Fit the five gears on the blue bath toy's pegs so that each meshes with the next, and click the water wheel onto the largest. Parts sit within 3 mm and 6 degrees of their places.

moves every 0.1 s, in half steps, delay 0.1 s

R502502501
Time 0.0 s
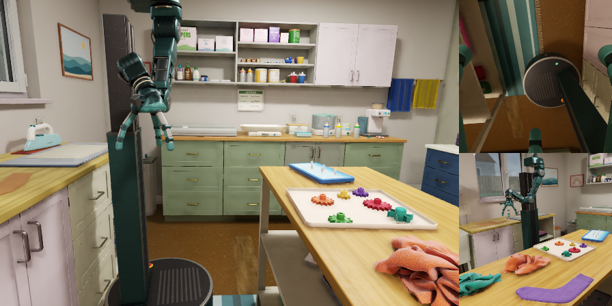C511 R442534449502600493417505555148t500416653i573542653m427542653e435503524

B500500496
B501500487
R504502500 B502500474
R503502499 B503500460
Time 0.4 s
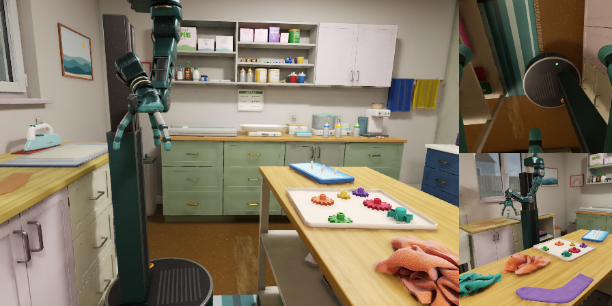C511 R438534448501600493419505558148t500416653i573542653m427542653e434503524

B503500449
B504500440
R502502501 B505500433
B505500427
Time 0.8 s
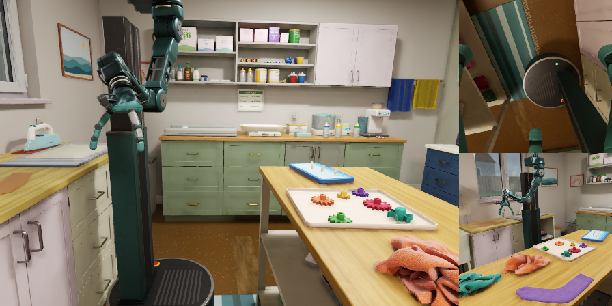C511 R416534446500600493432505573148t500416653i573542653m427542653e428503522

R502502501 B505500423
B506500423
B507500421
B507500425
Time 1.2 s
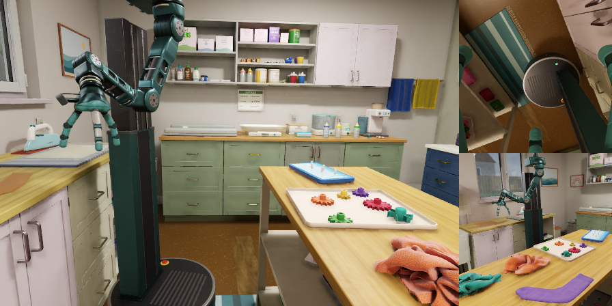C511 R395534449499600493448505585148t500416653i573542653m427542653e420503520

B505500434
B504500444
B502500455
R503504499 B501500467
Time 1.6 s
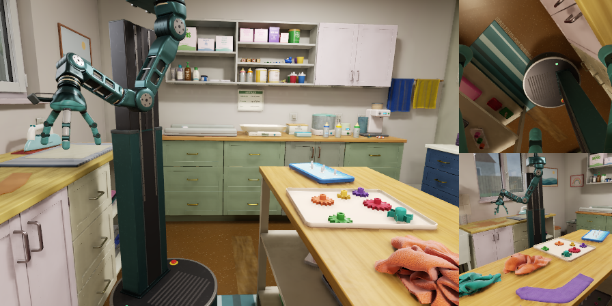C511 R376534455497600493465505593148t500416653i573542653m427542653e415503521

B501500480
R505502498 B502500491
B507500493
B519500485
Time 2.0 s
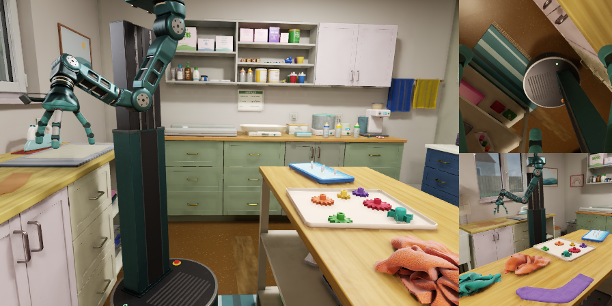C511 R374534456498600493468505594148t500416653i573542653m427542653e414503520

B532499471
B544499459
B553498451
R509502495 B560497445
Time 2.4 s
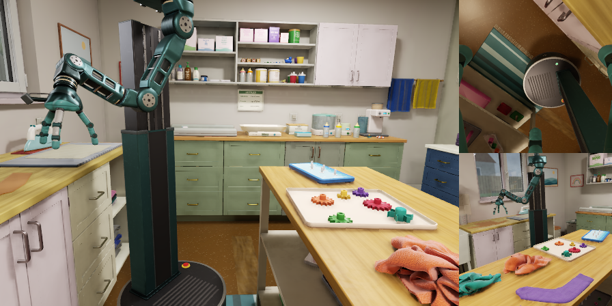C511 R379534453497600494480505598148t500416653i573542653m427542653e425503513

R503504497 B563497441
B564497442
B564496440
R501502513 B558497445
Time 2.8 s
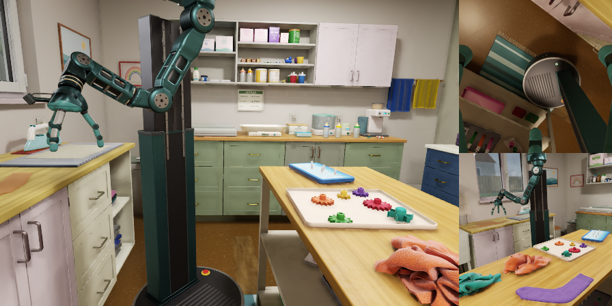C511 R384535445496600496495504600148t500416653i573542653m427542653e441504501

B549497455
B539498463
B528499474
B516499487
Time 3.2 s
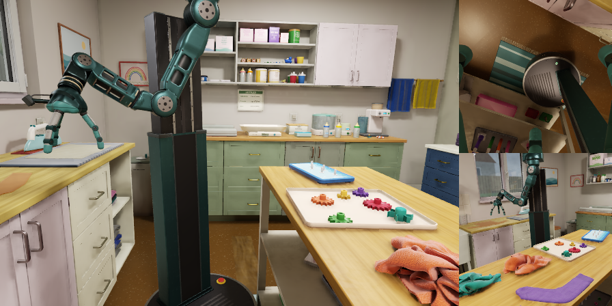C511 R385535446496600495506505600148t500416653i573542653m427542653e453506492

R523496492
hold
hold
hold
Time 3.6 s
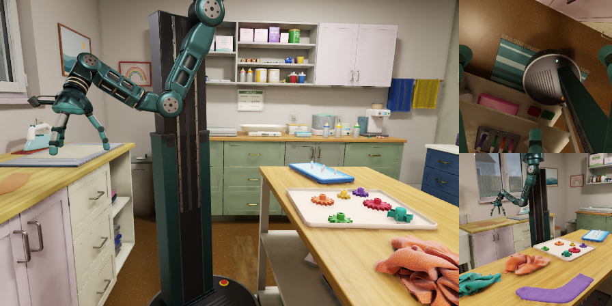C511 R388535445497600496507504600148t500416653i573542653m427542653e454506492

hold
R505486489
R507482490499500508500
R504482495
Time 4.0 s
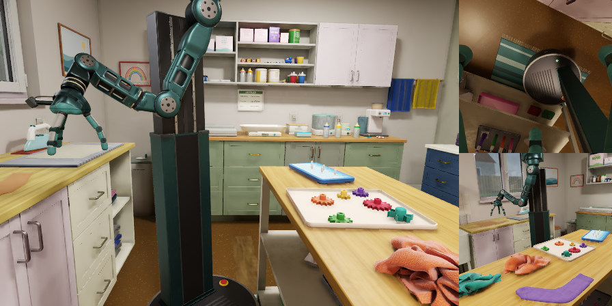C511 R388535444497600496507504600148t500416653i573542653m427542653e454506491

R498484499497500507500
hold
R506494492498498504500t500505500i496498500m504498500
R519494471498494504500t500511500i491495500m509495500
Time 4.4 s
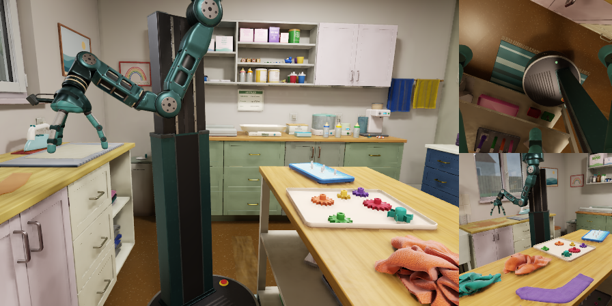C511 R388534444496600496507504600148t500417653i572542653m428542653e454506491

R533492449498488504500t500512500i490494500m510494500
R547490431498482506500t500509500i491495500m509495500
R556492420498478506500t500506500i491495500m509495500
R561494419498478506500t500505500i491495500m509495500
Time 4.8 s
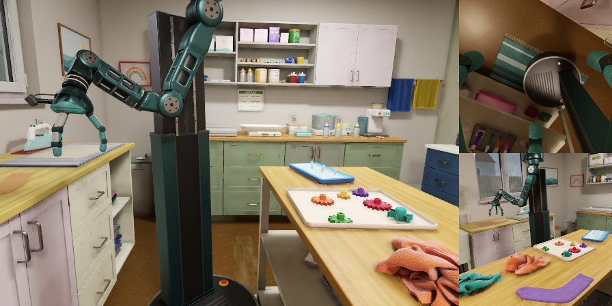C511 R398534429495600495493504600120t500431653i559534653m441534653e456506486

R563498423497478503500t500505500i491495500m509495500
R564498427497478503500t500506500i491495500m509495500
R568498431497480503500t500507500i490494500m510494500
R575498432497480501500t500508500i490494500m510494500
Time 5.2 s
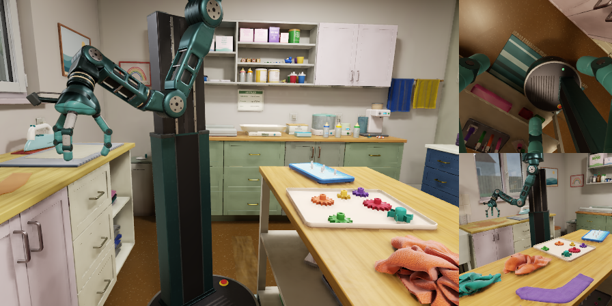C511 R411533414494600492477506597098t500438653i548528653m452528653e460505480

R580500434497478501500t500508500i490494500m510494500
R584500436497476501500t500508500i490494500m510494500
R587502439499478502500t500508500i490494500m510494500
R586500446499480502500t500508500i489494500m511494500
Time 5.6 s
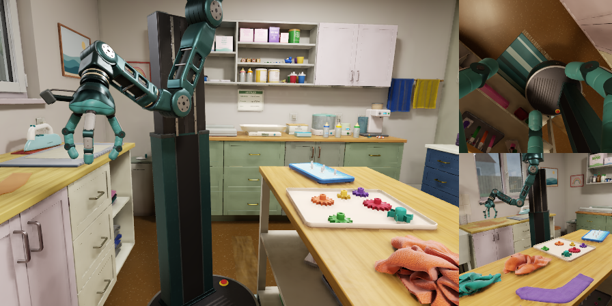C511 R426533402495599490463507593077t500447653i538522653m462522653e465505475

R586500452497480501500t500510500i489494500m511494500
R586500456497480501500t500512500i489494500m511494500
R590500458497480501500t500512500i490494500m510494500
R596500458497478501500t500513500i495497500m505497500
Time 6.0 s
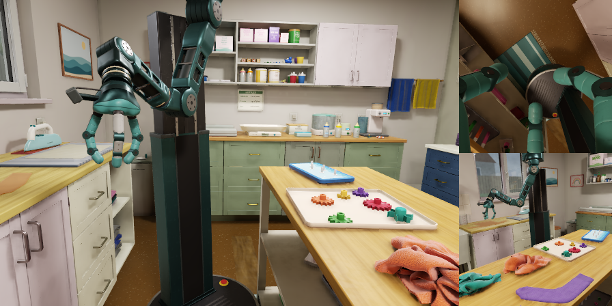C511 R443532392495599488450508586049t500460653i525515653m475515653e471504470

R600500460497478501500t500513499i496498499m504498499
R599500466497480501500t500507499i498499499m502499499
R597502472497480501500t500507497i488493495m512493495
R597502476497480501500t500501500i499499500m501499500
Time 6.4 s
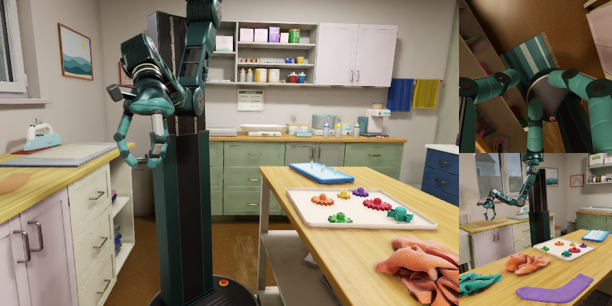C511 R466532384496599485436509576029t500473651i518510651m482510651e478504467

R598500479497480501500t500503501
R601500482499480502500
R600500486500482500500t500501500i499500500m501500500
R600502490498482499500t500502500i501501500m499501500
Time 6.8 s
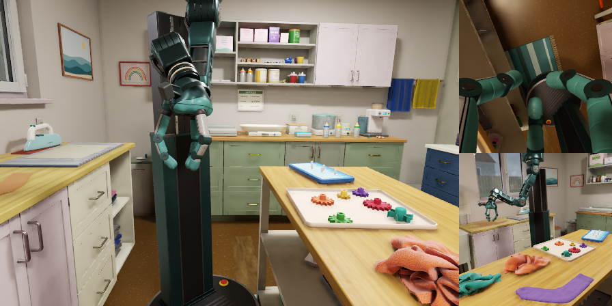C511 R486531381498599483425510566031t500474652i520511652m480511652e485503464

R603502494497480501500
R603502498497480501500
R602500500498480499500
R602502506498480499500
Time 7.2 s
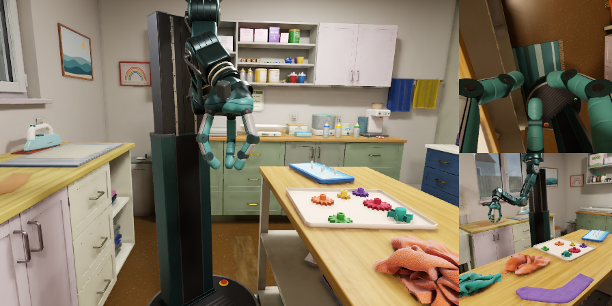C511 R505530380500598481417511555032t500476652i521512652m479512652e493502463

R601502508498482499500
R596502510498484499500
R592500513500482500500
R596502519500482500500
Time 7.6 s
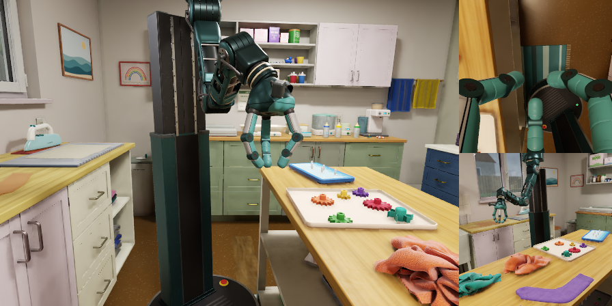C511 R525530383503598480411511543032t500476652i521512652m479512652e500501463

R599502523498482499500
R599502527498480499500
R599502529498480499500
R592502529498482499500
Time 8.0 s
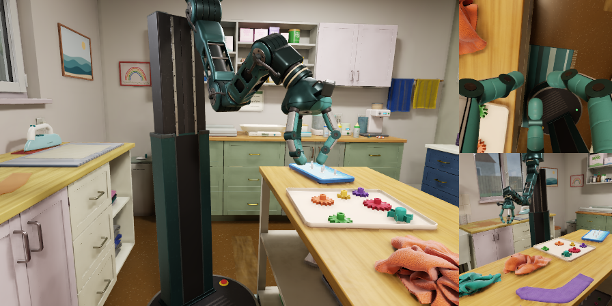C511 R548529390506597478405512528032t500476652i521512652m479512652e508500464

R589502531498484499500
R590502539498482499500
R594504545500482500500
R595502547500482500500
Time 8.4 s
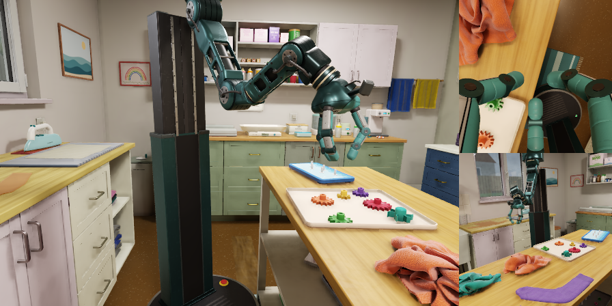C511 R564528398508597478402512516032t500476652i521512652m479512652e516498467

R591502547499482497500
R584504547499482497500
R580502547501484498500
R576502550500484500500
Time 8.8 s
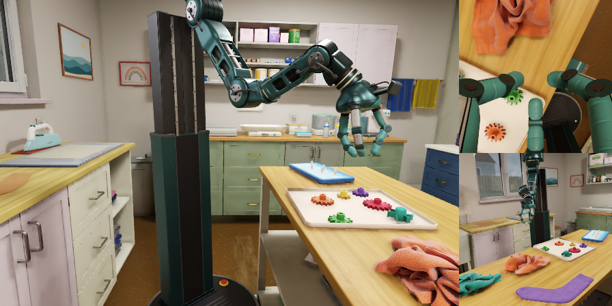C511 R582528410512597478401513503032t500476652i521512652m479512652e524497470

R577504555498482499500
R581504561499482497500
R569504551501486498500
R540504524
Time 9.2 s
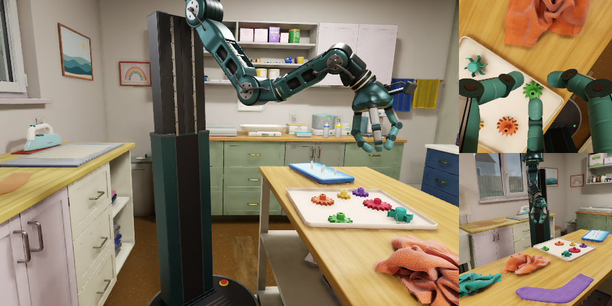C511 R597527423515596478401513490032t500476652i521512652m479512652e530495474

R517506501
R508506492501500498500
hold
hold
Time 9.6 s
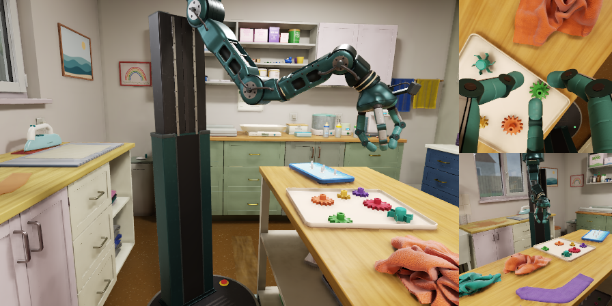C511 R598527423516596478402514489032t500476652i521512652m479512652e530496475

R529504523502494501500
R553510553502486501500
R565512567502482501500
R565514571501482503500
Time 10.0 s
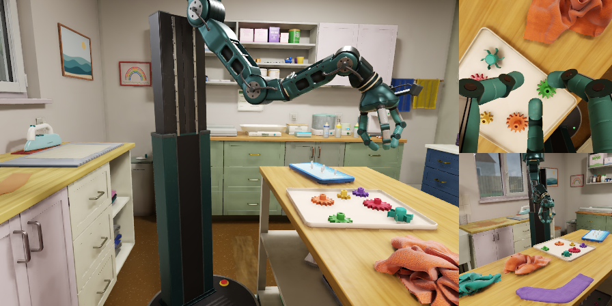C511 R606528433517596480403513480032t500476652i521512652m479512652e534495478

R565514578499482502500
R565516582499482502500
R560518582501482503500
R554522582503484503500
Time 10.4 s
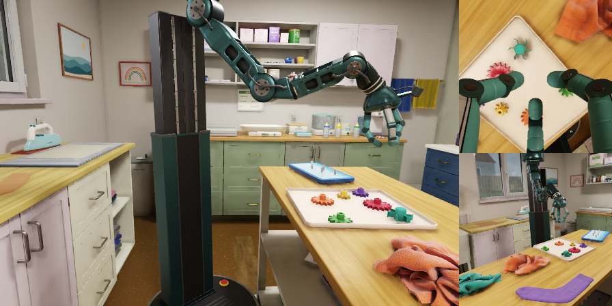C511 R618527451520596480406513467032t500476652i521512652m479512652e540493484

R547528583504484506500
R538532579504484506500
R527532559504488506500
R515528537504492506500
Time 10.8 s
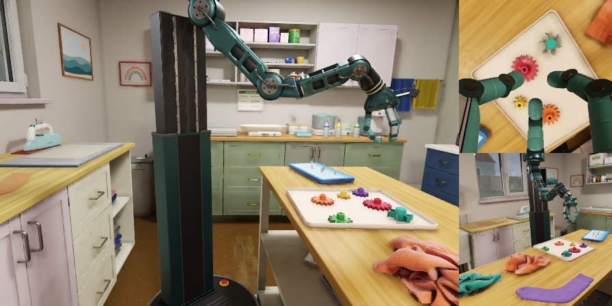C511 R626529468521596483411512457032t500476652i521512652m479512652e543492490

R508520517
hold
R502498494501500498500
hold
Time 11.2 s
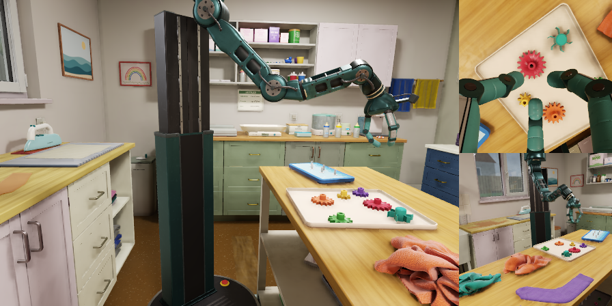C511 R628531470520597484411511456032t500476652i521512652m479512652e542493491

R496496498499500497500
R496498498e485518500
R497508497499500497500e492522499
R495518496e496532498
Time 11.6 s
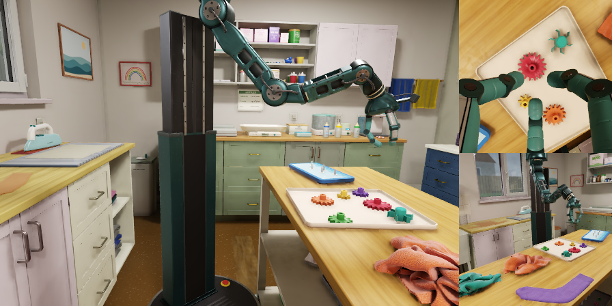C511 R628532470521597484411511456032t500476652i521512652m479512652e539497491

R497528497500500496500e501538498
R502538496e501540498
R507544499499500497500e503540499
R511544500e503540499
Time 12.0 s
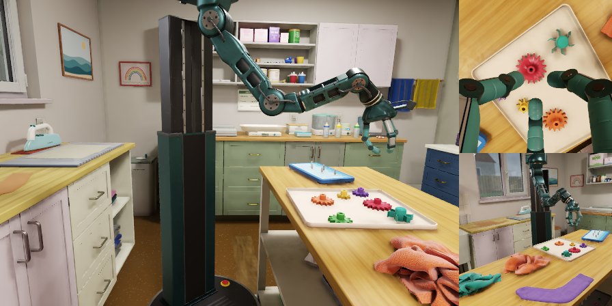C511 R627539469523596484412514456032t500476652i521512652m479512652e539506491

R513542501498500499500e503540499
R513540499499500497500e498542499
R512542498e496544498
R511540500e494546498
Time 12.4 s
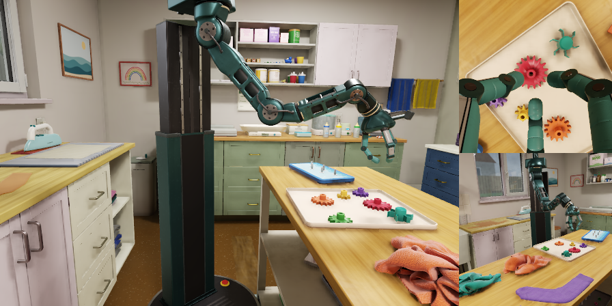C511 R627547469525595483412515455032t500476652i521512652m479512652e540514491

R511544500500500500500e492550499
R508548501e489552500
R508550501e487552499
R508546501e487552499
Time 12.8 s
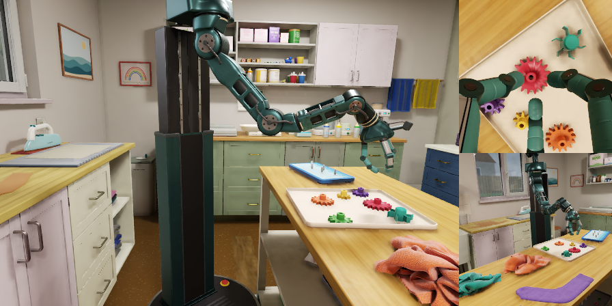C511 R628557470525595483412515455032t500476652i521512652m479512652e541523491

R507548499e486554498
R505550498e486554498
R505548498e486552498
R505544498e486550498
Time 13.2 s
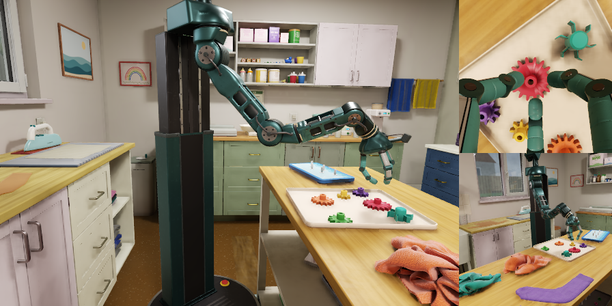C511 R628565469525595483412515455032t500476652i521512652m479512652e540532491

R504538500e487550499
R503528499e490544498
Re492528499
hold
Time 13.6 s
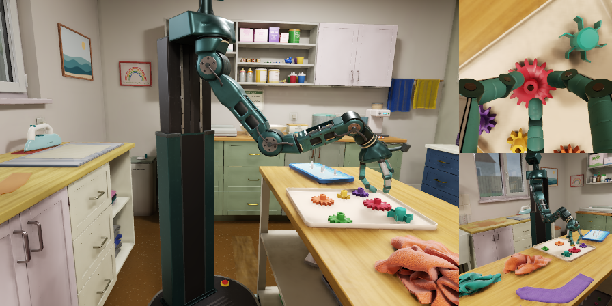C511 R628570469525595483412515455032t500476652i521512652m479512652e540540491

hold
R498504499
hold
hold
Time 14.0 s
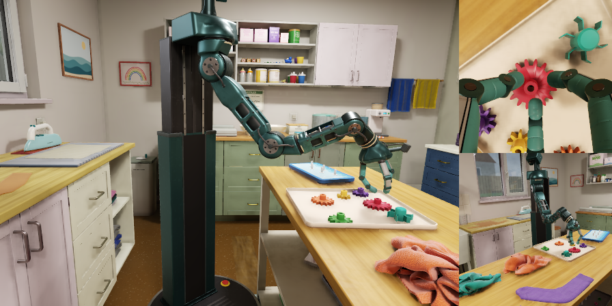C511 R628570469525595483412515455032t500476652i521512652m479512652e539540491

R495510507500498500500
R490520518500496500500
R492530518500496500500
R497536512
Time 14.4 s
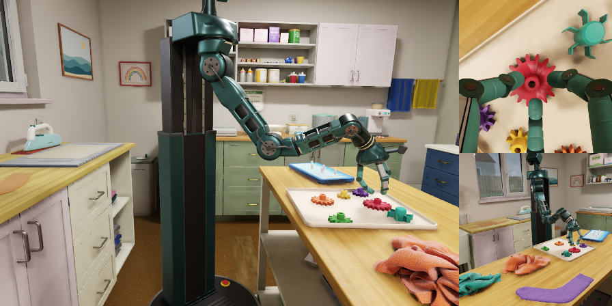C511 R626573472525595483413515454032t500476652i521512652m479512652e537542492

R502534505500498500500
R504530502
R506524501
R506522501
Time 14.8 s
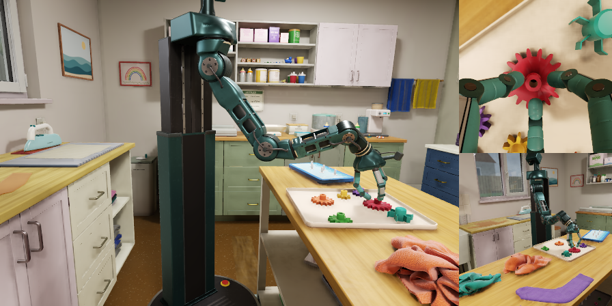C511 R626579473526595484413515453032t500476652i521512652m479512652e536543493

R506516501
R506512501
hold
Rm500500501
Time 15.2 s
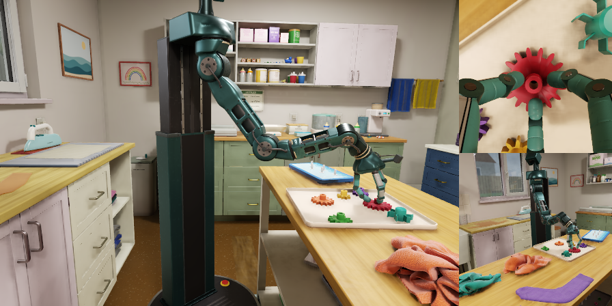C511 R626580473526595484413515453032t500476652i521512652m479512652e536543493

Rt500501500
Rt500505500i496498500m503498500
Rm504498500
R507510499t500505500m504498500
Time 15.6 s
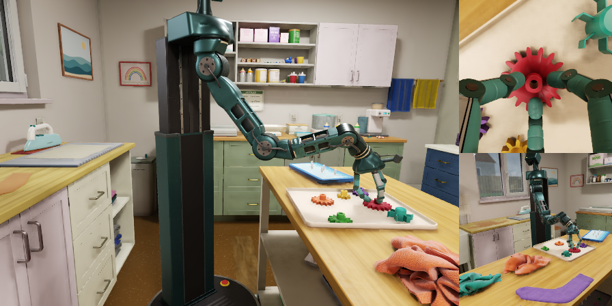C511 R626580473526595484413515453026t500479653i519511652m481511652e537543493

Rt500499500i496498500m504498500
Ri496498500m504498500
Ri499499500
Rt500509497i492495496m508495496
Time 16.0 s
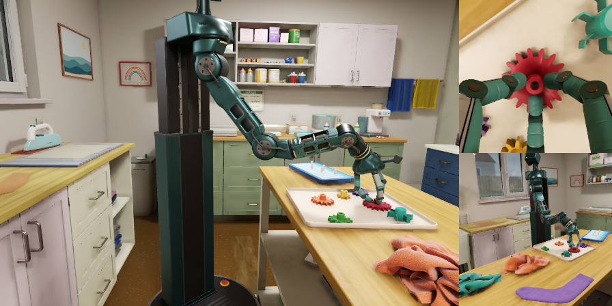C511 R626580473526595484413515453021t500478653i516509652m486508652e537542493

Rt500518493i483490490m516491490
R506504501t500518492i482490489m516491489
R506488501t500518491i479488486m519489487
R504468502t500521489i475486483m522487484
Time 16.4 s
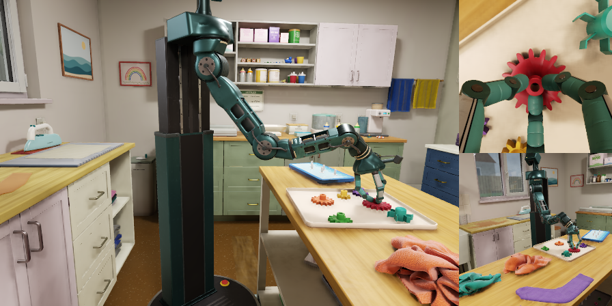C511 R626579473526595484413515453015t500482652i515508651m488507650e537542493

R504448506500498500500t500522488i474485482m523487483
R502436510500494500500t500523487i474485481m524487482
R499436528500490500500i473485480m524487482
R495448557499486502500t500523486i472484479m525486481
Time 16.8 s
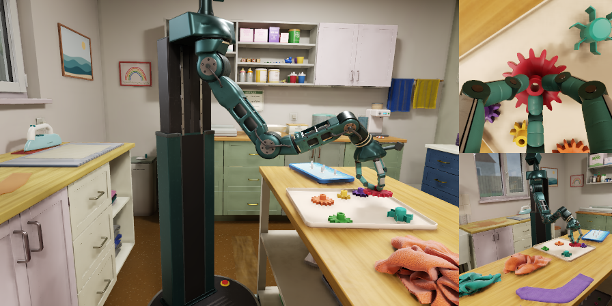C511 R626566476527595485415515449015t500483652i514508651m489506650e539541493

R492470584499482502500t500526485i470483477m527485479
R492488601501478503500t500528482i467481473m530483475
R490498609501472503500t500529481i466481471m531483474
R492500610501470503500i465481471m531483474
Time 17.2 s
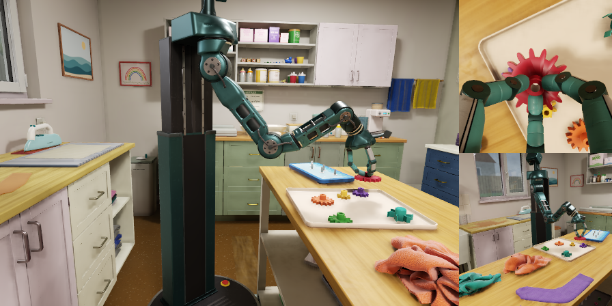C511 R625562497527596489425514436014t500483651i514508651m489506650e539542500

R492502610501470503500i465481471m531483474
R492502610502470501500i465481471m531484474
R492504610502470501500i465481471m531484474
R492504610501470503500i465481471m531484474
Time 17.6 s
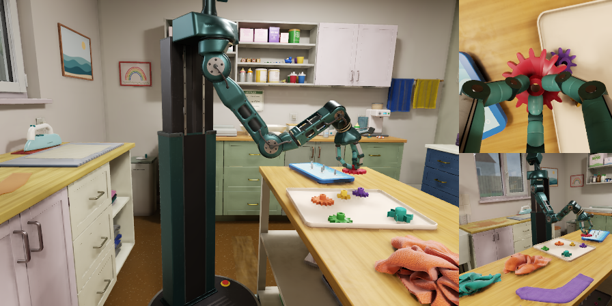C511 R623562521528596495441514421014t500484651i514508651m489506650e539543509

R494504611501474503500i465481471m531484475
R496504611501476503500i465481471m531484475
R496510605502480501500i465481471m531484475
R499516595502484501500i465481471m531484475
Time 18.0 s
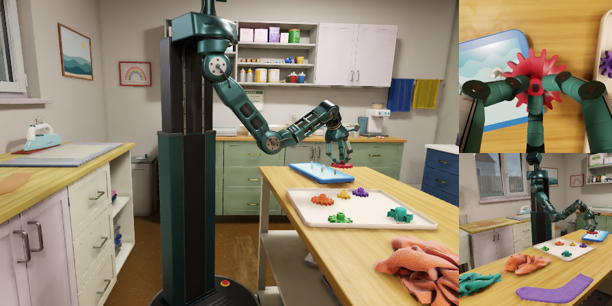C511 R621563547527596501457513411014t500484651i514508651m489506650e540541518

R499522574502490501500i465481471m531485475
R500522550i465481471m531485475
R500516526i465481471m531485475
Ri465481471m531485475
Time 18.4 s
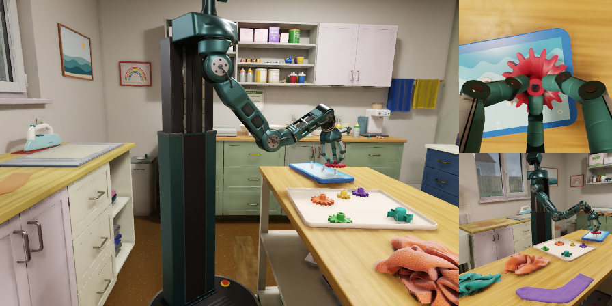C511 R620566557527596502460513409014t500484651i514508651m489506650e540540523

Ri465481471m531485475
Ri465481471m531485475
Ri465481471m532485475
R503506499499498502500i465481471m532486475
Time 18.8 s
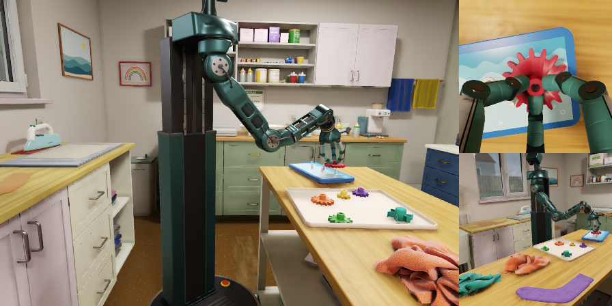C511 R620566557527596502460514409014t500484651i514508651m489506650e540540523

R506510496501496503500i465482470m532486475
R509512495503496503500i464482470m532486475
R509512495501496503500i464482470m532486475
R505512498i464482470m532486475
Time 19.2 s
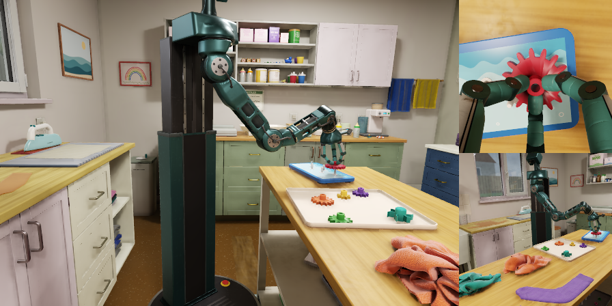C511 R621568556525597504462513408014t500484651i514508651m489506650e541540522

R502514501i464482470m532486475
R500516500i464482470m532486475
R500518500i464482470m532487475
R500520500i464482470m532487475
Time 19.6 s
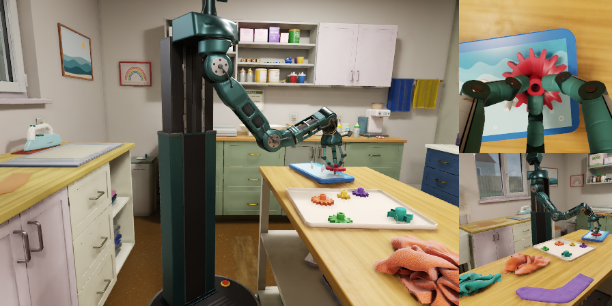C511 R621571556525597504462513408014t500484651i514508651m489506650e540540522

R502522501i464482470m532487476
R502522501i464482470m532487476
R502522501i464482469m532487475
R502516501i464482469m532487475
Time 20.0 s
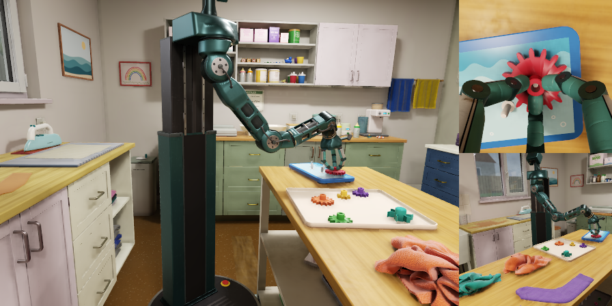C511 R621575556525597504462513408014t500484651i514508651m489506650e539541521

R500508500i464482469m532487475
Ri464482469m532487475
Ri464482470m532487476
Rt500526484i466483473m528487479
R502502501t500512494i483492490m515494492
